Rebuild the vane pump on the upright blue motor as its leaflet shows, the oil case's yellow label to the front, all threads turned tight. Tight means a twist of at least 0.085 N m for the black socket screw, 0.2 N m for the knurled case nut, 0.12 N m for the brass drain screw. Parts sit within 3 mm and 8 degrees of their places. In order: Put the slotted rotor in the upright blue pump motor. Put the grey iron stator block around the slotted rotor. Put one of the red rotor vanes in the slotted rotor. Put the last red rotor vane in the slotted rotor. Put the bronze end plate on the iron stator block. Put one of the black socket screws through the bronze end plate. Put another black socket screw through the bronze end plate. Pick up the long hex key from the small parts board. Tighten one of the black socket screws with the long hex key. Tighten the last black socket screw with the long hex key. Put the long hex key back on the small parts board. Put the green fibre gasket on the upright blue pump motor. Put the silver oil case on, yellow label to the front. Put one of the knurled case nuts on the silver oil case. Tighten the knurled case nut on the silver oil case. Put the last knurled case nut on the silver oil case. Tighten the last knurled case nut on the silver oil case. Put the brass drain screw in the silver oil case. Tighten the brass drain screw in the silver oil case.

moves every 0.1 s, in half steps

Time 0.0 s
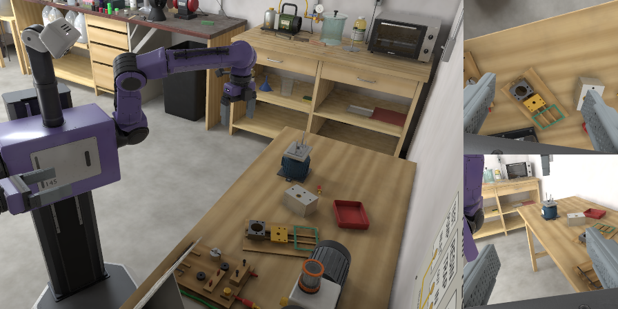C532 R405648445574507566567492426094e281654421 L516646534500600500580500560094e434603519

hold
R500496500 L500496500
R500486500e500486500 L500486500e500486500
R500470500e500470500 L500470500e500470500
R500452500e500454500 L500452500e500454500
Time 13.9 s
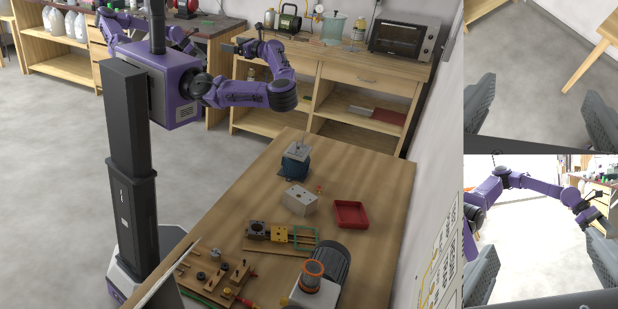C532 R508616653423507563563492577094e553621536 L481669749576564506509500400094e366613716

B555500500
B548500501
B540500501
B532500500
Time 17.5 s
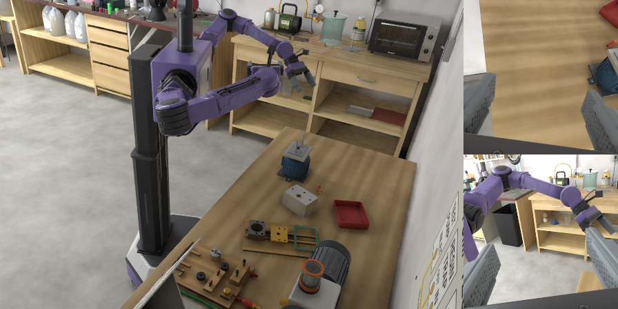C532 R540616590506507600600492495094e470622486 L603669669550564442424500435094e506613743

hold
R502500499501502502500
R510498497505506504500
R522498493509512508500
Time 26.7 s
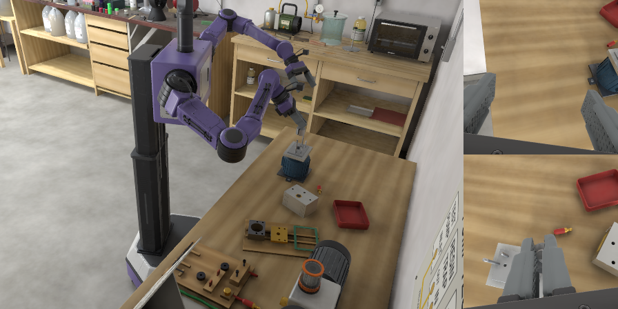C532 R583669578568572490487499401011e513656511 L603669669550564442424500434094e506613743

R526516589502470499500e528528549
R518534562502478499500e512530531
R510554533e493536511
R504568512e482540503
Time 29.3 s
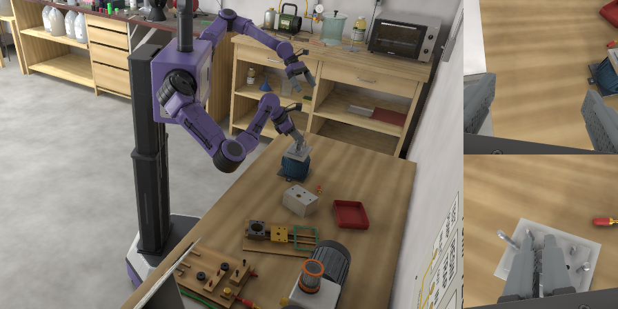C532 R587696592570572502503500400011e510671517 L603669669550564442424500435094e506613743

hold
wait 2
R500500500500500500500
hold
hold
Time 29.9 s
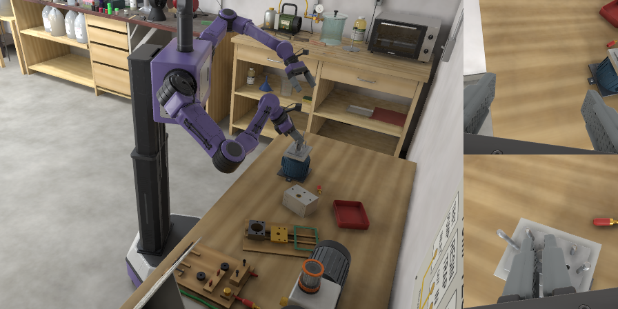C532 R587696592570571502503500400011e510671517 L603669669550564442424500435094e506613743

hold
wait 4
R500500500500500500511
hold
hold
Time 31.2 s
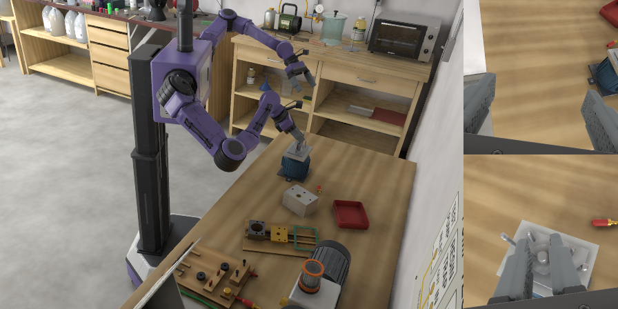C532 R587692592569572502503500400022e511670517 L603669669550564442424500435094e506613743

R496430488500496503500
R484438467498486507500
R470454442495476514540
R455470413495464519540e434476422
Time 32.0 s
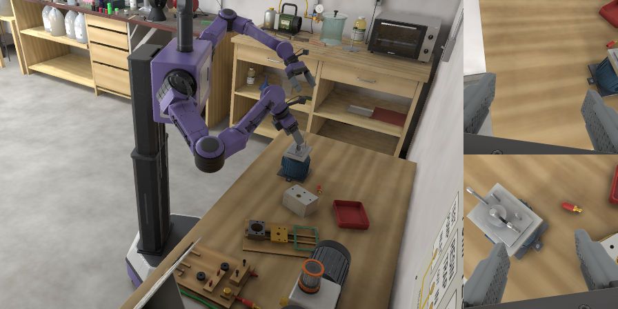C532 R573680566549585520540498408072e495656496 L603669669550564442424500435094e506613743

R435518381490452526500e395430437
R435534381488452524500e403450456
R438546381486452524500
R439556383483452521500
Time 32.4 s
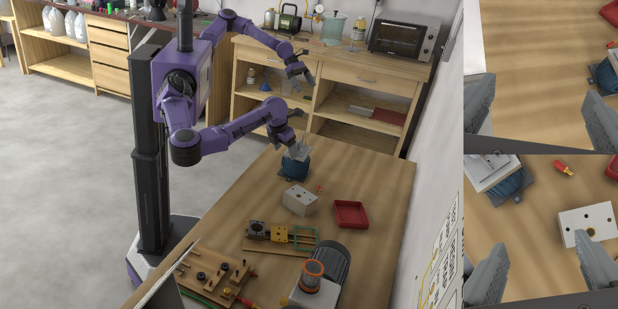C532 R562685546531592524565499424072e478646487 L603669669550564442424500435094e506613743

R441560384482454519500
R441560384482454519500
R442558383481456517500
R441554381479454516500
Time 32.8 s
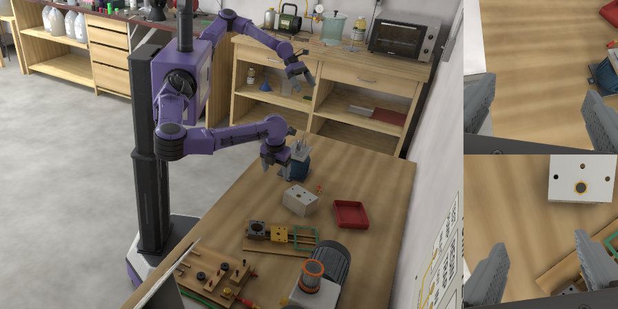C532 R552696526514597520583499444072e467640485 L603669669550564442424500435094e506613743

R441552381477454513500
R443550380476452511500
R443548380476454511500
R446546385476456511500
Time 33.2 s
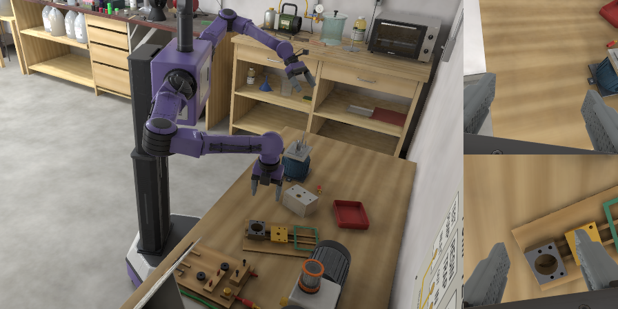C532 R542704505504599509595499470072e460637485 L603669669550564442424500435094e506613743

R452548396477460510500
R464558424482470506500
R476564450490480503500
R487562477
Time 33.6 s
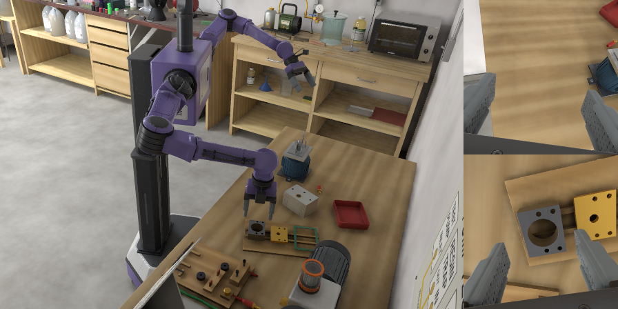C532 R537713493499600501599501486072e456635485 L603669669550564442424500435094e506613743

R495548491
R499528498498500501500
hold
hold
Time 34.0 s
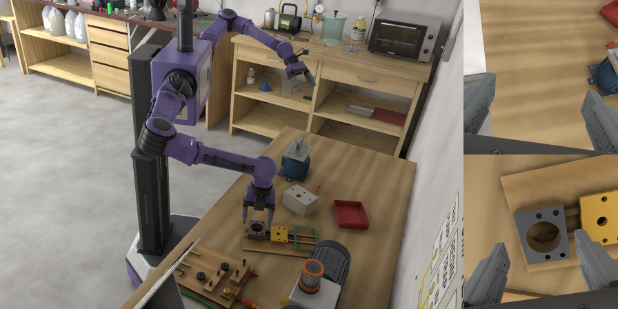C532 R536719491498600500599501488072e458637485 L603669669550564442424500435094e506613743

hold
R504506499500500497496
R507516499
R507530499
R504540499
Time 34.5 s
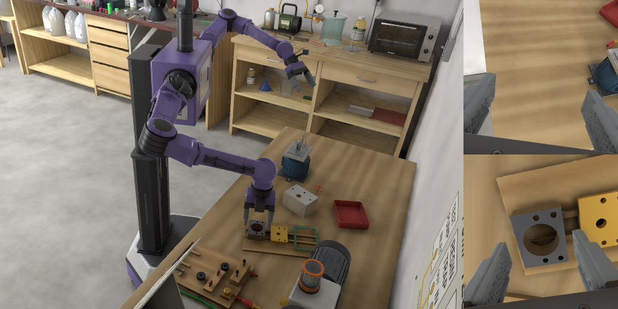C532 R537722491500600500599500488068e458638485 L603669669550564442424500435094e506613743

R502540499
R500532500
R498518501
hold
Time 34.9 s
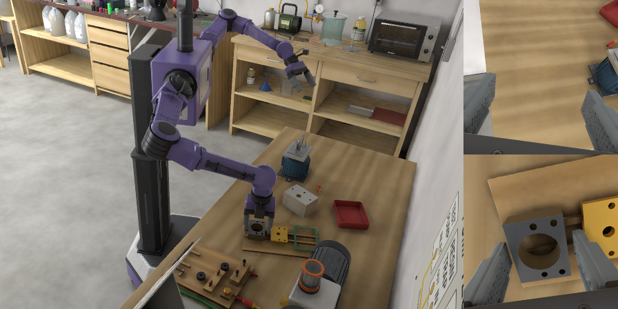C532 R537728491500600500599500488068e460639485 L603669669550564442424500435094e506613743

hold
hold
R500500500500498500460
R500500500500500500460
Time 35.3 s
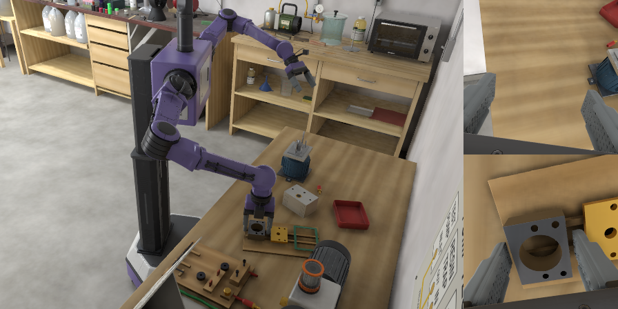C532 R537728491500600500599500488063e460639485 L603669669550564442424500435094e506613743

R500500500500500500460
R500500500500500500490
R500500500499500498490
R500500500499500498490
hold
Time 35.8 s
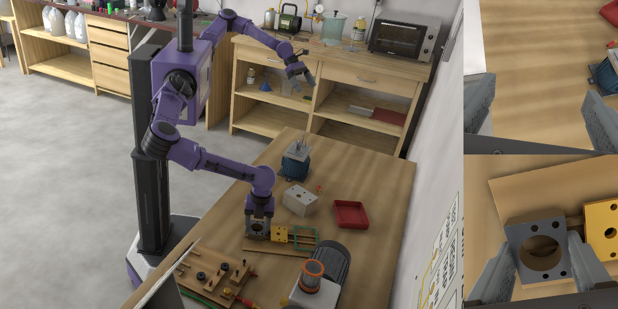C532 R537728491500600500599500488056e460639485 L603669669550564442424500435094e506613743

R502500499500500500500
hold
hold
R500500500
hold
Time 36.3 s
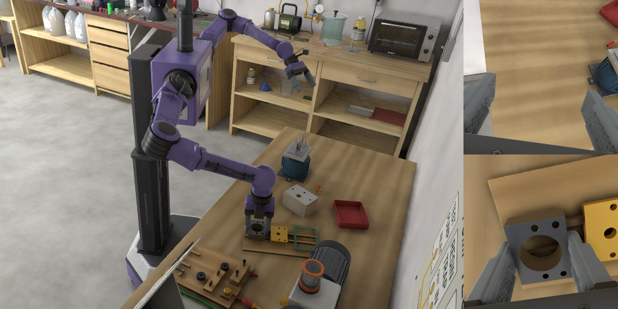C532 R537728491500600500599500488056e460639485 L603669669550564442424500435094e506613743

hold
R500482500
R501464504
R509444518499502498500
R518436539500504500500
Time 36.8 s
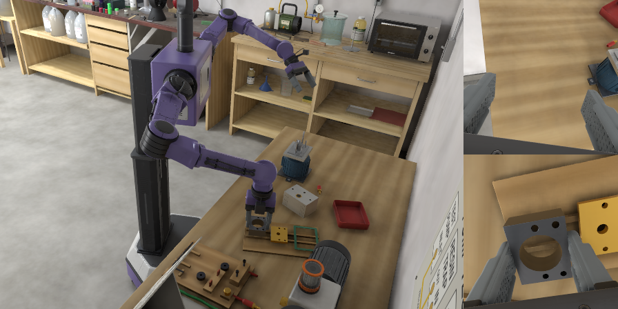C532 R538722493500600499599500487056e459638485 L603669669550564442424500435094e506613743

R531432567500506500500
R542432587500508500500
R550436600500510500500
R551438605502512499500
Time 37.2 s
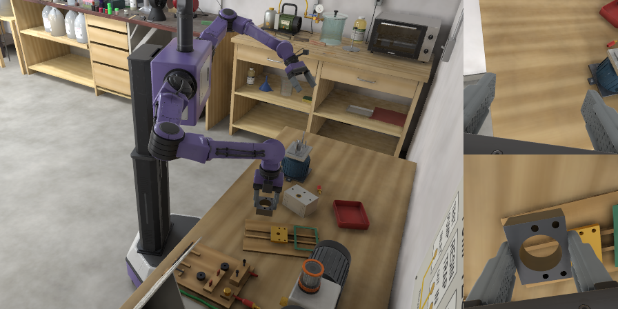C532 R544712505500600499599500483056e464640485 L603669669550564442424500434094e506613743

R549436606502512499500
R547432603502512499500
R547428603500510500500e579522517
R547426600500510500500
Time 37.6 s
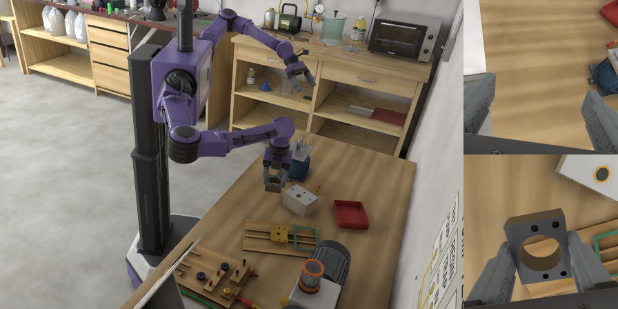C532 R553699525500600500597500475056e476643487 L603669669550564442424500434094e506613743

R547424600500510500500
R545422597502510499500
R545420597502510499500
R543422595502510499500
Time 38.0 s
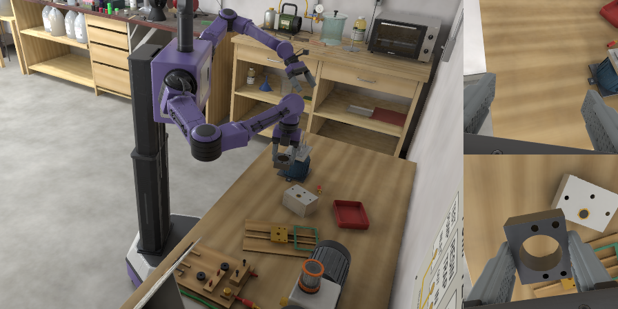C532 R561686542500600500595500469056e492644492 L603669669550564442424500434094e506613743

R546426599500510500500
R548436602500510500500e593484562
R552450609500512500500
R553466614502512499500
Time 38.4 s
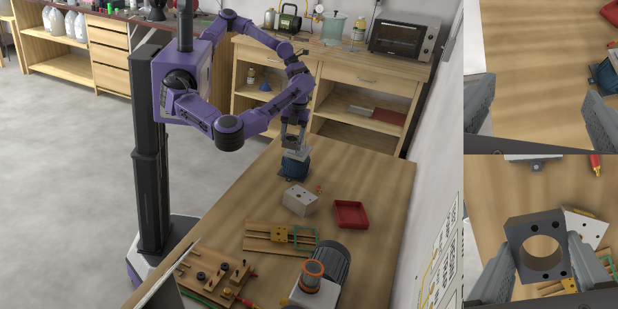C532 R570676560499600500593501463056e508641502 L603669669550564442424500434094e506613743

R555484617500512497500
R555496617500512497500
R553508614500512497500
R550514608502512499500e557514597
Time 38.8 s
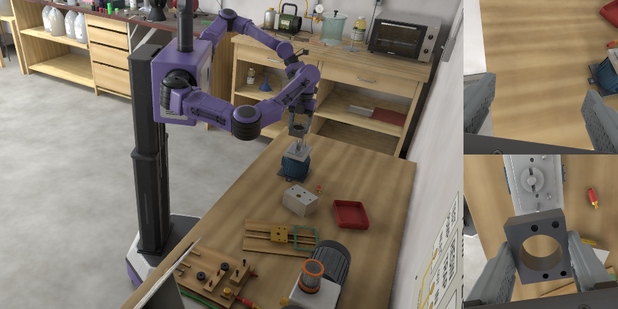C532 R580676580500600500590500456056e522639518 L603669669550564442424500434094e506613743

R543524591502510499500e543520585
R534532570
R520548542500504497500
R510558520
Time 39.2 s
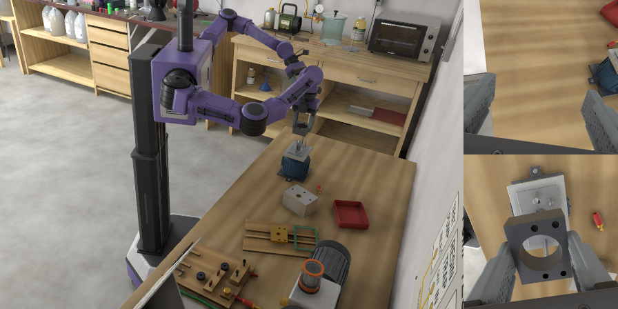C532 R585682592500600500588500452056e529643531 L603669669550564442424500434094e506613743

R502560503
R500548497
R499528498
hold
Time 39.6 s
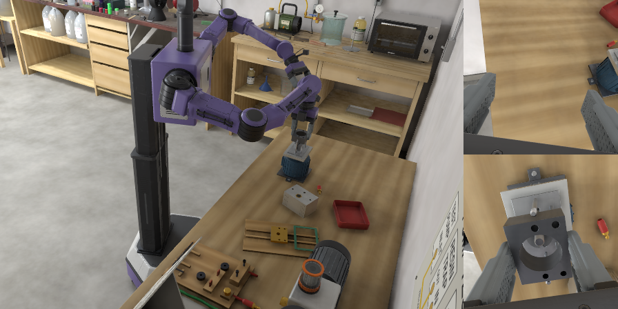C532 R586690592501600500588499452056e528648531 L603669669550564442424500435094e506613743

hold
hold
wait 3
R499498498
R499500496
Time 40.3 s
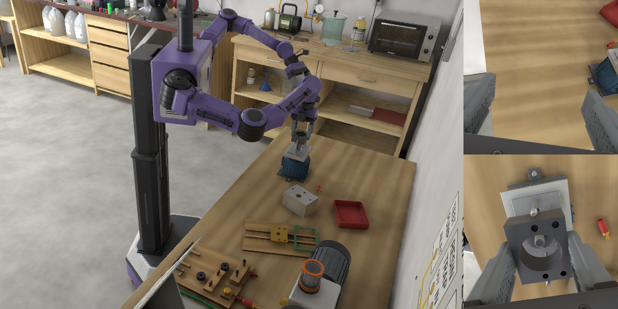C532 R586691592501600500588499452056e528648531 L603669669550564442424500435094e506613743

R498504494500500503500
R498506494
R498508497
R499510498
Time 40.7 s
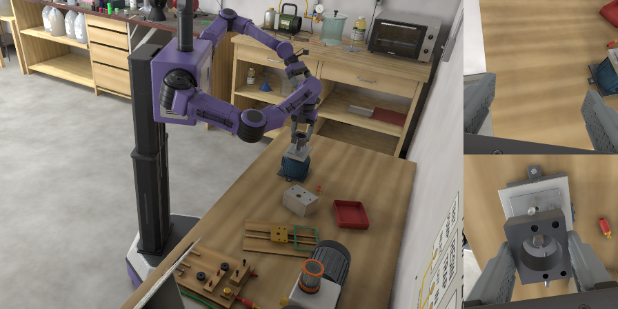C532 R585692591500600500588501452056e528649531 L603669669550564442424500435094e506613743

R500510500
R500510500
R498510501
R497510500
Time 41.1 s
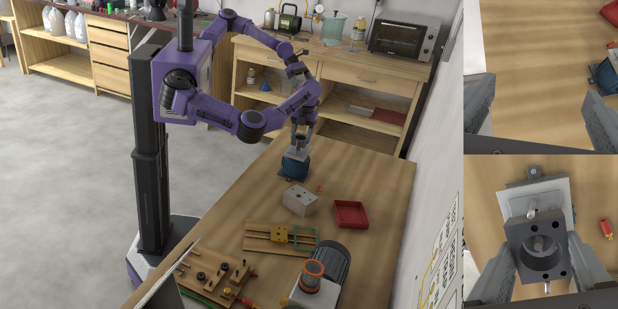C532 R585695591500600500588500452056e528650531 L603669669550564442424500435094e506613743

R499512498
R499510498
R500510500
R500508500
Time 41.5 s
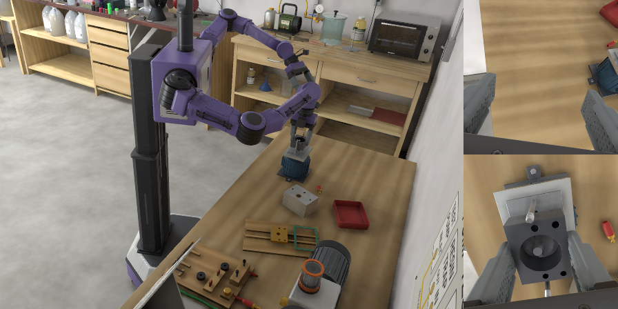C532 R585697591500600500588501452056e527651531 L603669669550564442424500435094e506613743

R500510500
R499510498
R499512498
R499510498
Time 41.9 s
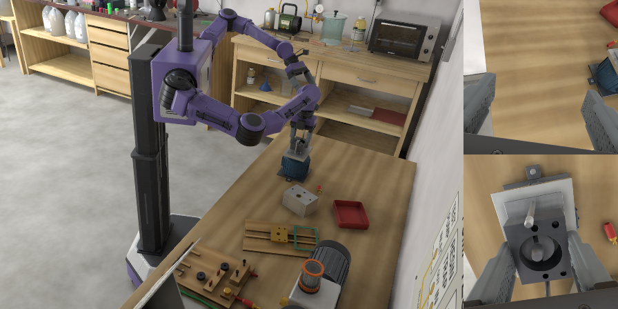C532 R585699591500600500588500452056e527652531 L603669669550564442424500435094e506613743

R500510500
R500510500
R500510500
R499510498
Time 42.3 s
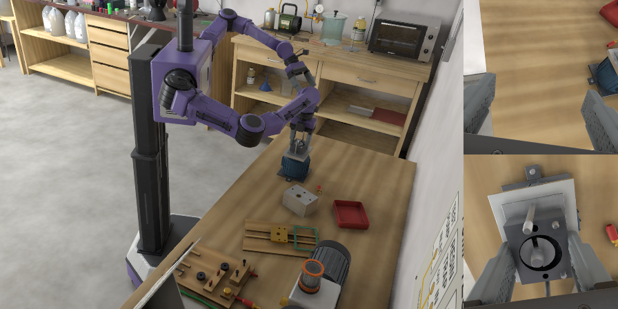C532 R585701591499600500588501452056e527654532 L603669669550564442424500435094e506613743

R497508500
hold
hold
R500498500
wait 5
R499500498500500500510
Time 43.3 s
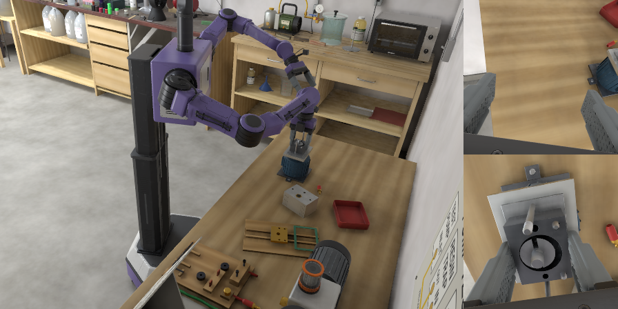C532 R585702591500600500588500452056e527654532 L603669669550564442424500435094e506613743

hold
hold
hold
R498490501
R500472500
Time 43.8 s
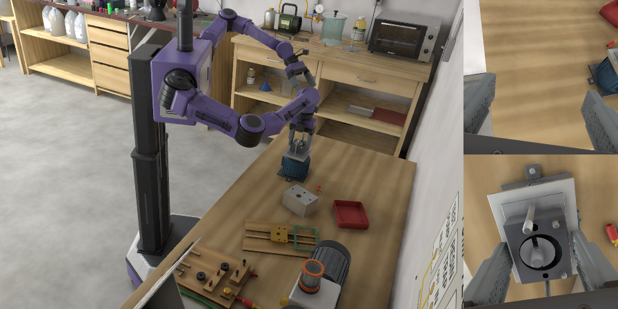C532 R585702591500600500588500452066e527654531 L603669669550564442424500435094e506613743

R499448498
R498428494
R489428483
R479440463
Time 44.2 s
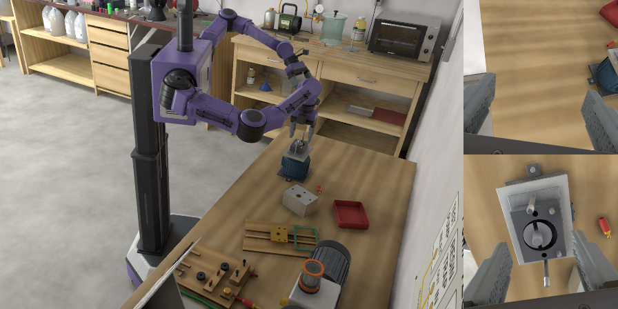C532 R585691590500600500588500452066e527648530 L603669669550564442424500435094e506613743

R463460435
R449474408
R440480390500500500468e434502399
R435482383
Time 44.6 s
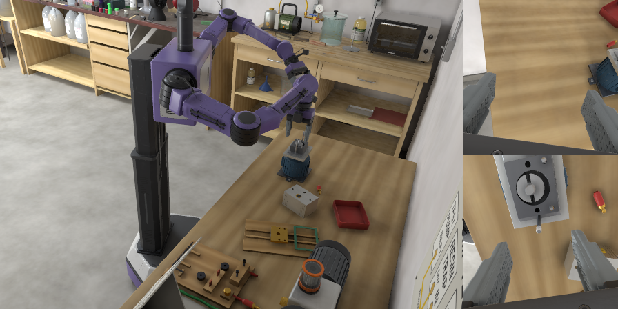C532 R577685577501600500588500452066e520645516 L603669669550564442424500435094e506613743

R434482382
R432484383
R434488382
R433494380
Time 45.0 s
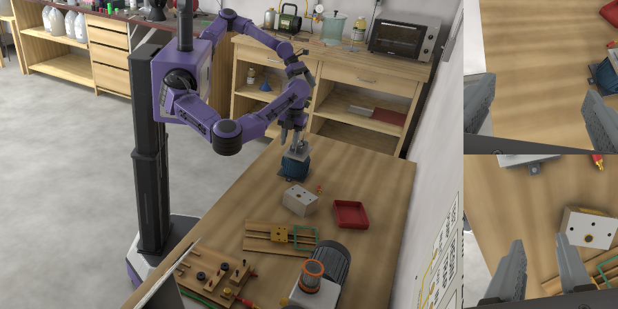C532 R566682556501600500588499452034e505644500 L603669669550564442424500435094e506613743

R433502380
R433508380e386490441
R434518382
R435524383
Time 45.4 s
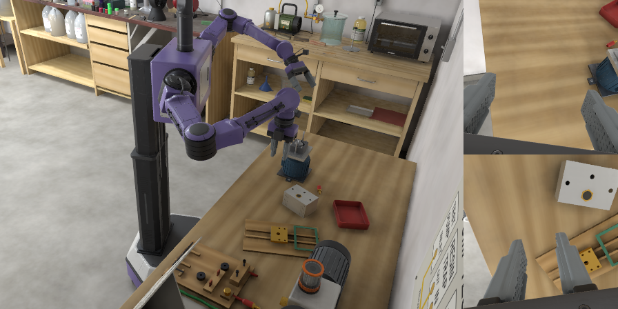C532 R556683538501600500588499452034e486642489 L603669669550564442424500435094e506613743

R435530383
R436534385
R436538385
R436540388
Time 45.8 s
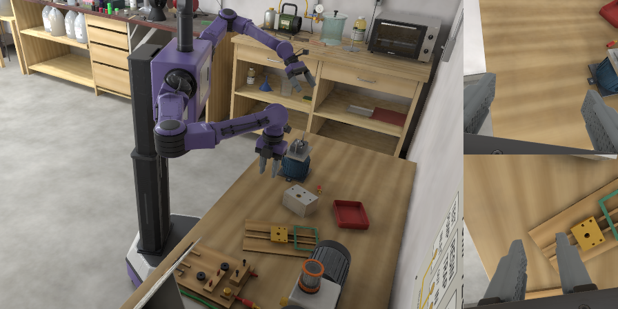C532 R543689516501600500588500452034e465637485 L603669669550564442424500435094e506613743

R435538386
R435536386
R436534385e421460513
R436534385
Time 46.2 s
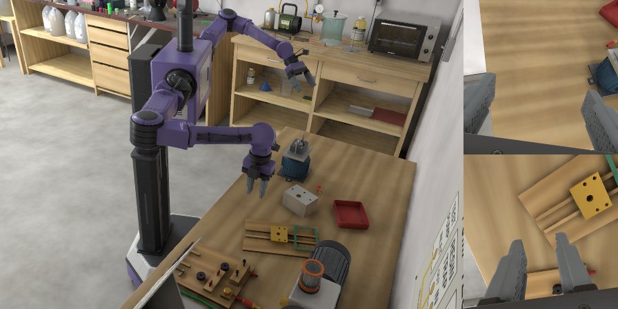C532 R534695499500600500588500452034e449631486 L603669669550564442424500435094e506613743

R436532385
R436530385
R436530385
R436530385
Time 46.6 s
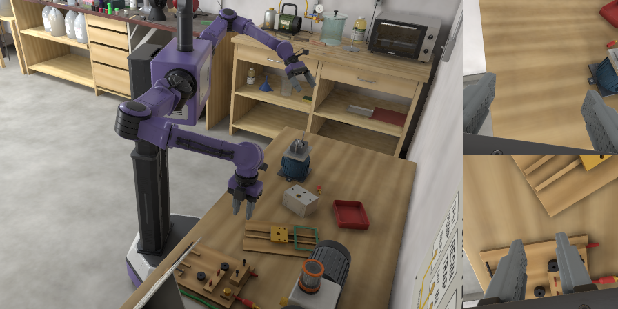C532 R521701476500600500588500452034e440626488 L603669669550564442424500435094e506613743

R436530385
R436528385
R437528389e492494503
R440528397
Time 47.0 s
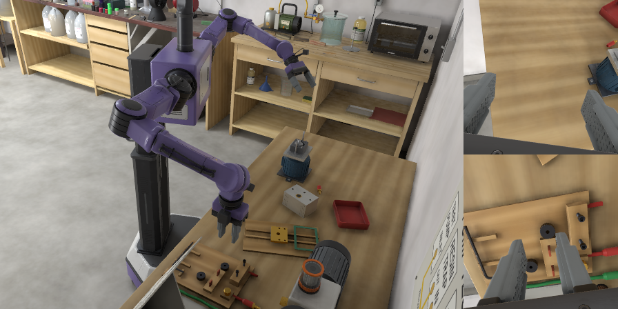C532 R510706456500600501588500452034e437626489 L603669669550564442424500435094e506613743

R452536416
R468550442
R483558468
R492556486
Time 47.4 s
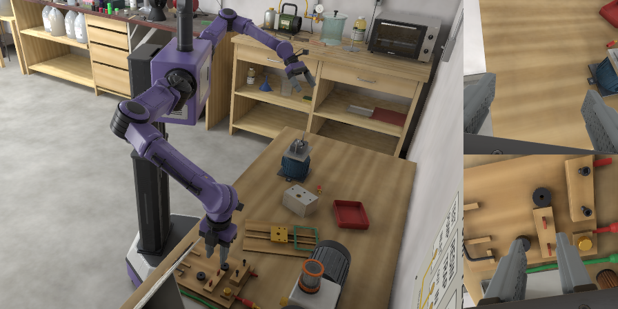C532 R503714444500600501588500452034e439627488 L603669669550564442424500435094e506613743

R499540496
hold
hold
R498500501500502500500
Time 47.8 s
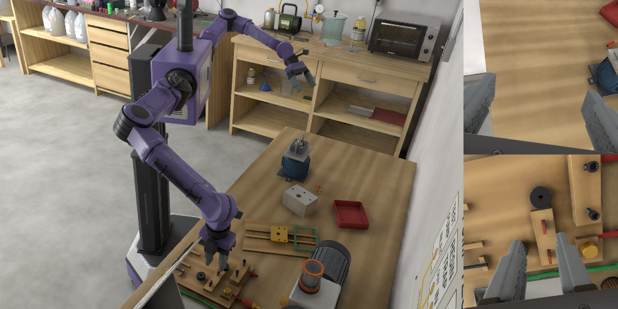C532 R503719443500600500588500452034e441629488 L603669669550564442424500435094e506613743

hold
hold
R505506496500498500490
R509516493
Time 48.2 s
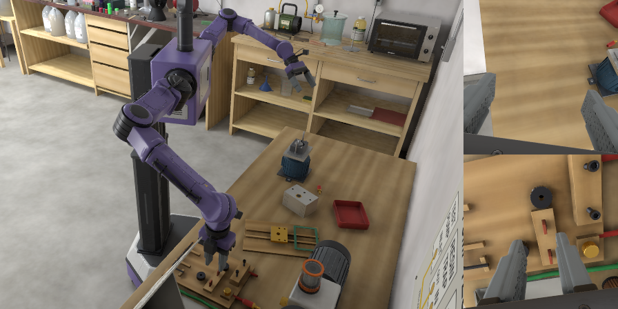C532 R503719443500600500588500452034e441629488 L603669669550564442424500435094e506613743

R509530493
R506540495498498501500
R500538497
R500530500
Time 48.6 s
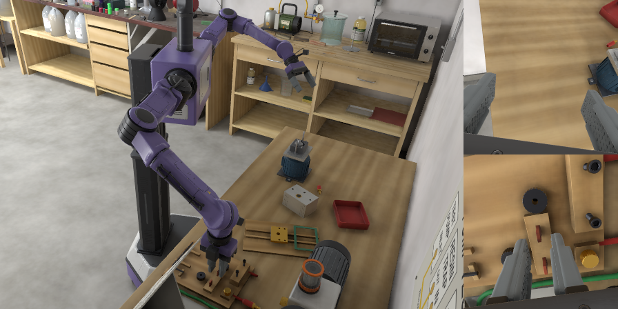C532 R504724442500600500588500453024e445631487 L603669669550564442424500435094e506613743

R498518501
R500508500
R500502500
hold
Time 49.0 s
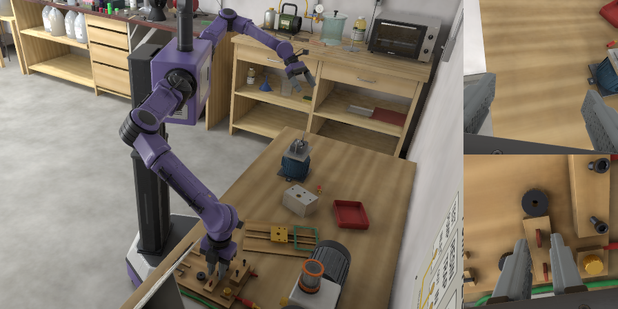C532 R504728442499600500588500453024e445632486 L603669669550564442424500435094e506613743

hold
R500500500500500500476
hold
hold
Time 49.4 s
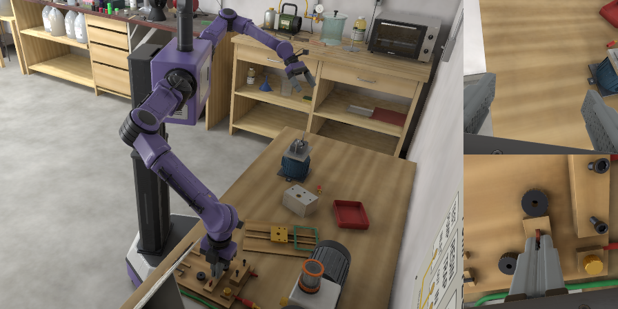C532 R504728442499600500588500453003e445632486 L603669669550564442424500435094e506613743

hold
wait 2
R500480500
R500460503
R507440512
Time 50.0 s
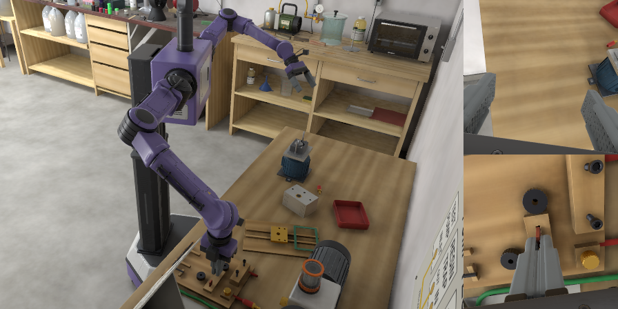C532 R504725442500600500588500453003e444631487 L603669669550564442424500435094e506613743

R514434527
R531442557e481480508
R544452583e485480507
R556458601e497486502
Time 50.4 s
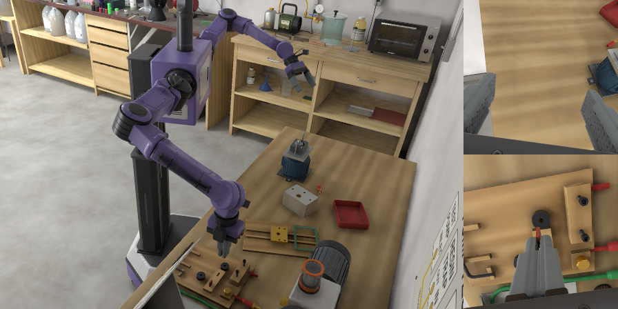C532 R508715450500600499588500453003e440628488 L603669669550564442424500434094e506613743

R560458610
R563458613502500499500
R562458616
R562458616
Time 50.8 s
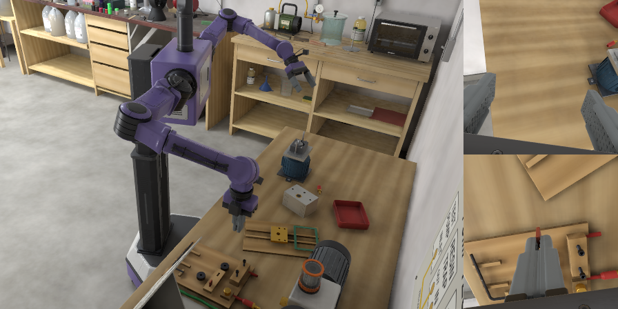C532 R520706472500600499588500453003e441627488 L603669669550564442424500434094e506613743

R562456616
R563452613
R561450612
R561448612
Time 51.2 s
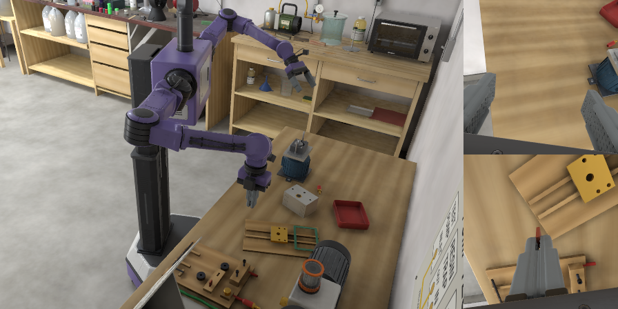C532 R530699490500600499588500453003e447630486 L603669669550564442424500434094e506613743

R560446610
R560442610
R559440609
R559440609
